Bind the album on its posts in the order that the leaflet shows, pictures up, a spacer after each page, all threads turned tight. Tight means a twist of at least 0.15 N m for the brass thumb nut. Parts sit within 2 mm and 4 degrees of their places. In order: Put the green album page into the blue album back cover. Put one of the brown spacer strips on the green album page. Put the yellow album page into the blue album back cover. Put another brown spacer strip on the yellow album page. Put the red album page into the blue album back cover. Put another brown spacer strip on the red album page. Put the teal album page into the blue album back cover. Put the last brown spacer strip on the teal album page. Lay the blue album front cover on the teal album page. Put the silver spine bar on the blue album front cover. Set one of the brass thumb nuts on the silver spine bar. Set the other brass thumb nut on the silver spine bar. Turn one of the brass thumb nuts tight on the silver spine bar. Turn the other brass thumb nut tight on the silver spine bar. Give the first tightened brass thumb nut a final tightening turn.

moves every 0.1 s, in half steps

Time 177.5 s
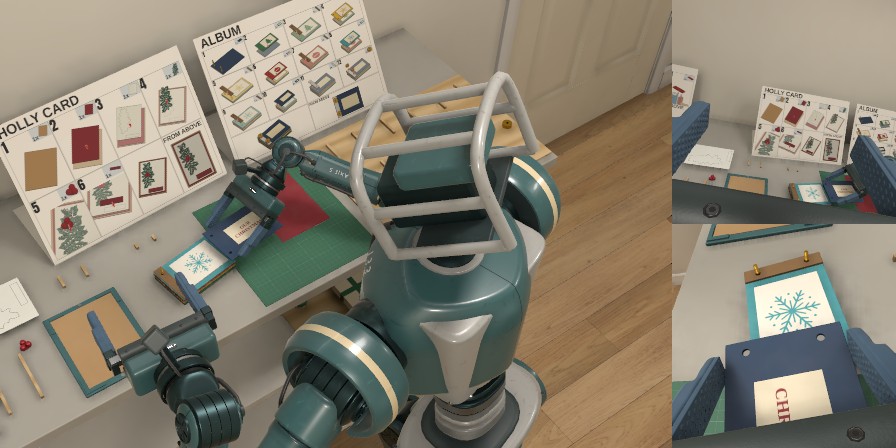C549 R447853547443559443430500571094e551833554 L440741431449507586586498551110e458810368

R419498438502496500500e428484473
R426498443502496500500e432480473
R442498457
R462498473500498500500
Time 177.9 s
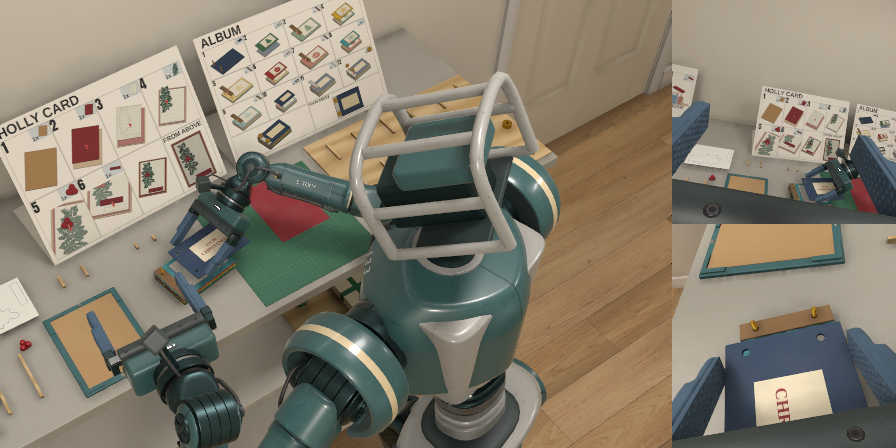C549 R434853536444559442428500569094e537829549 L440741431449507586586498551110e458810368

R482500488
R496500497
hold
hold
hold
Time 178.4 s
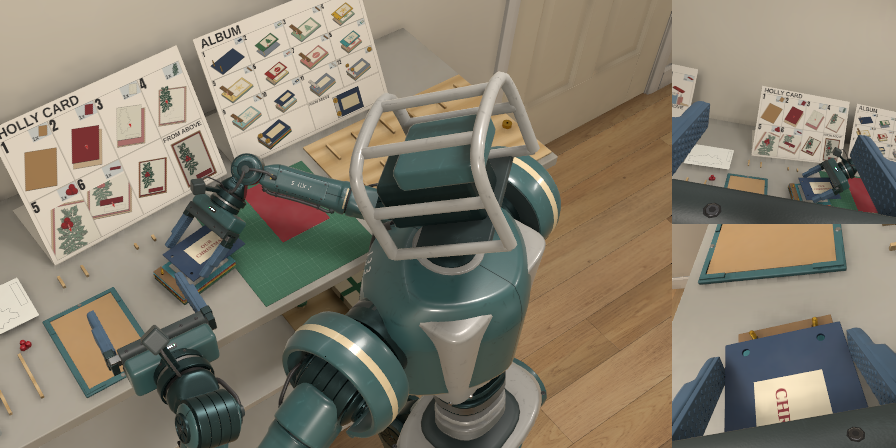C549 R431853535445559442428500569094e534828548 L440741431449507586586498551110e458810368

R491504491
R482506482
R477508477
R477510481
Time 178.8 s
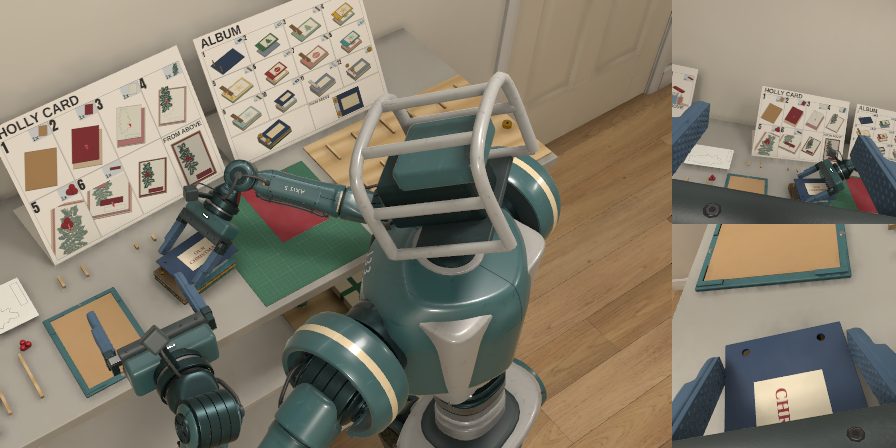C549 R428854531445559441428501569094e532827546 L440741431449507586586498551110e458810368

R486512488
R495514495
R500516498500502500500
R500512500
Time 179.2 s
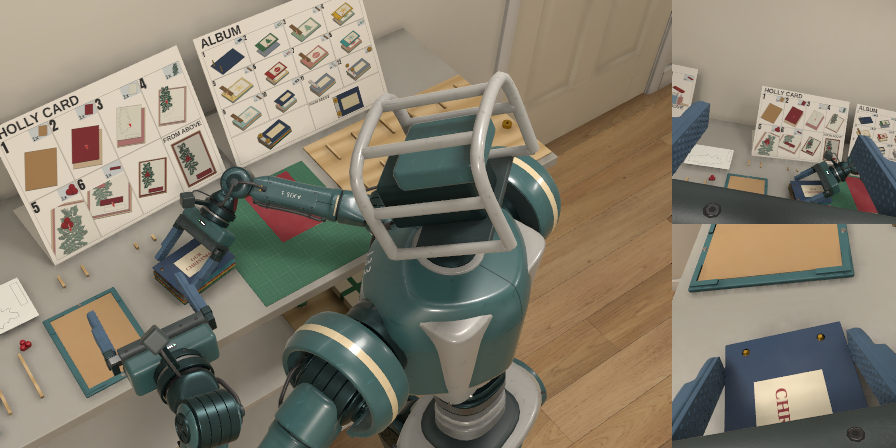C549 R426857530444559442428500569094e530827544 L440741431449507586586498551110e458810368

R500506500
hold
R500500500
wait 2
R500502500
R500504500
R500508500
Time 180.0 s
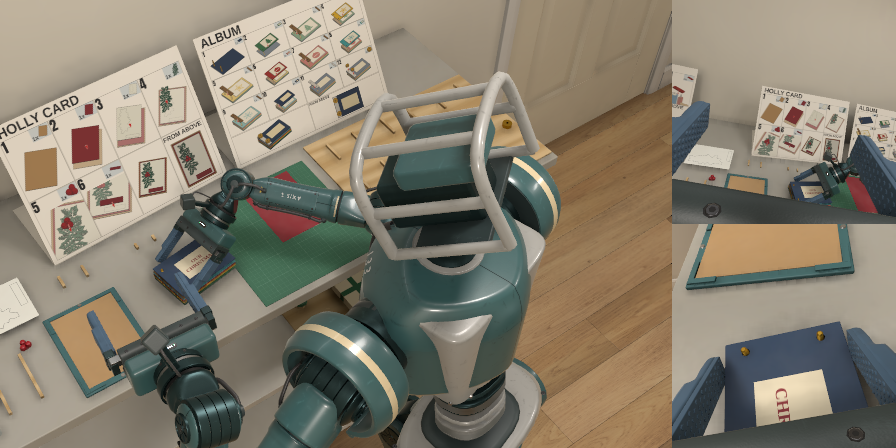C549 R426858530444559442428500569094e530827544 L440741431449507586586498551110e458810368

R500512500
R500510500
hold
hold
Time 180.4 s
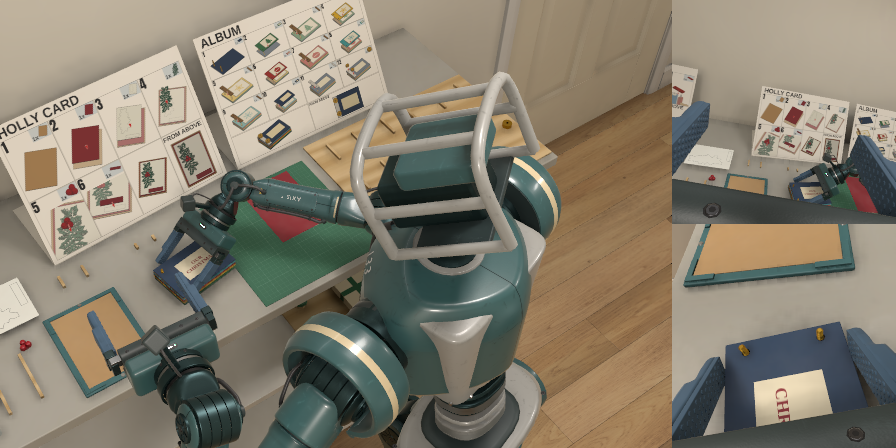C549 R426859530444559442428500569094e530827544 L441741431449507586586498551110e458810368

R500506500500500500510
hold
hold
hold
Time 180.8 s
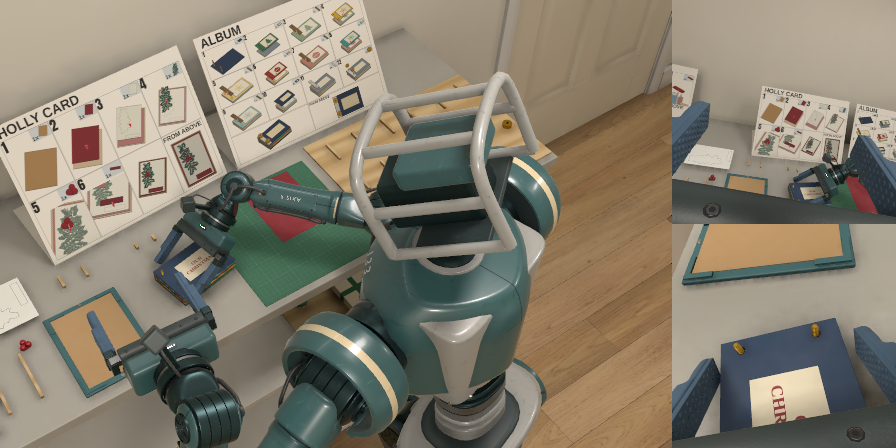C549 R426860530444559442428501569104e530827544 L440741431449507586586498551110e458810368

R500496500
R502482502
R509468507
R531460518502496500500
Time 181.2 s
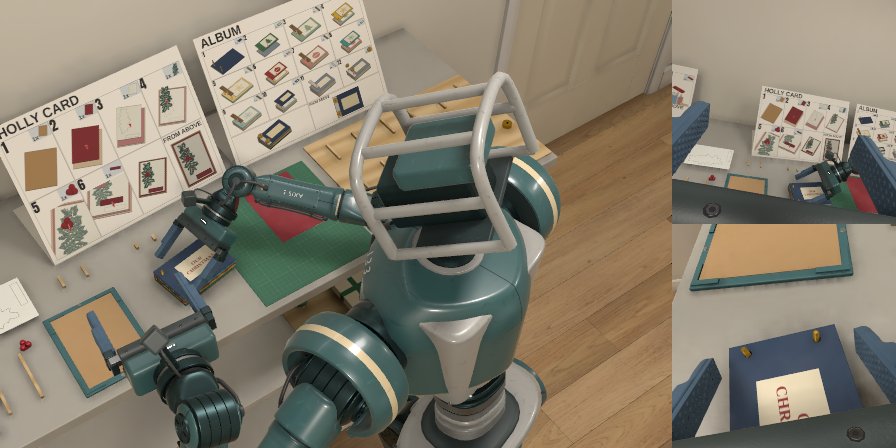C549 R428855531444559442428500569104e531827545 L440741431449507586586498551110e458810368

R558464531504494499500
R578478538504492497500e558518531
R590494541503490496500e564520530
R595500544505488495500e569516531
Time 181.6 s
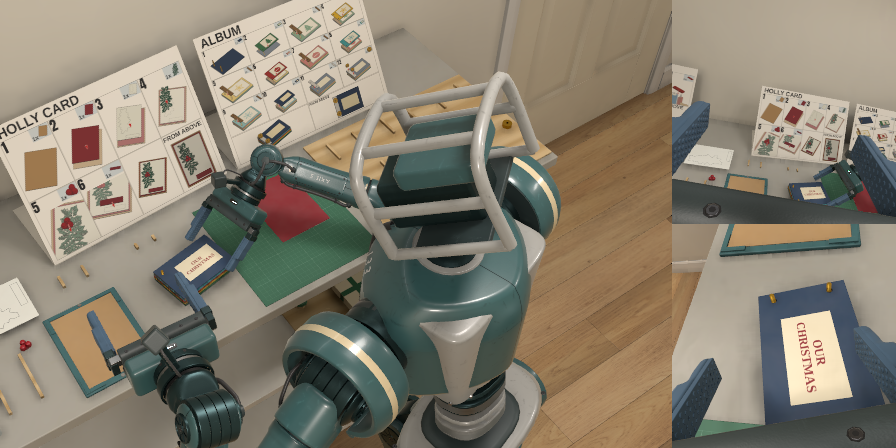C549 R445852539449563441424499565104e543831552 L440741431449507586586498551110e458810368

R597502544506488497500
R597502544504488497500
R597502544503488496500
R595502546505490495500
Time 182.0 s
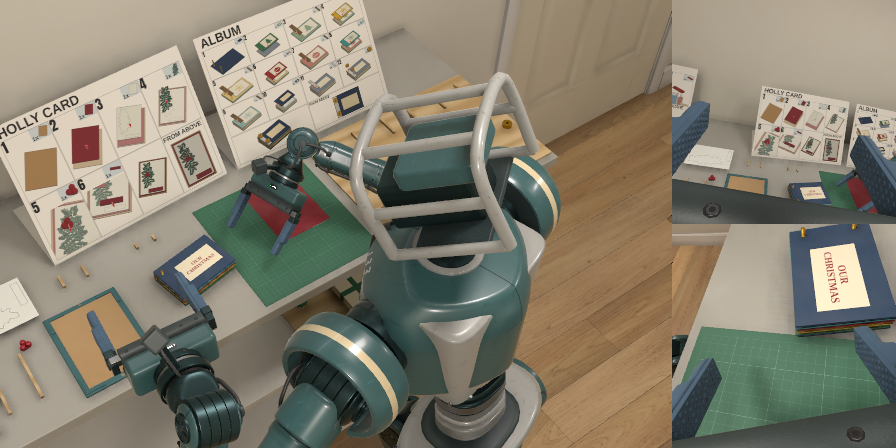C549 R463852548454566440419498559104e558832559 L441741431449507586586498551110e457810368

R597502544506490497500
R597502544506488497500e569492519
R595502544505488495500e565490516
R595502544505488495500e565484516
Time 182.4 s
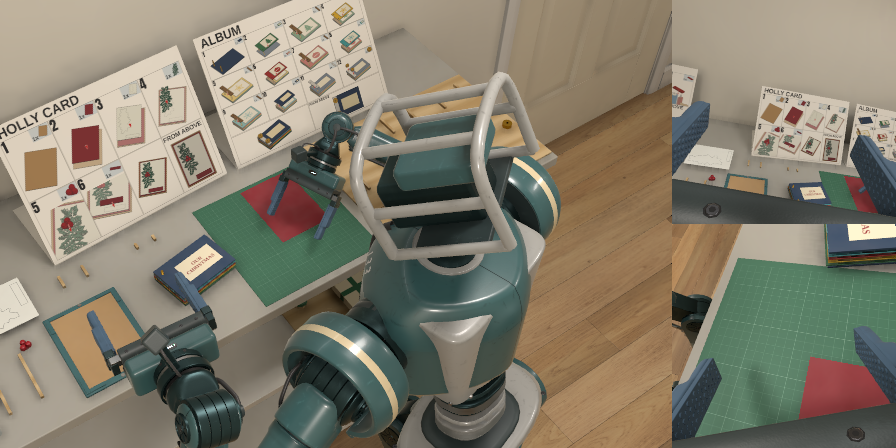C549 R486852559461570440415498552104e574830564 L440741431449507586586498551110e458810368

R597502546505488495500e567480515
R597500546505490495500
R595500544506490497500
R593502544506490497500
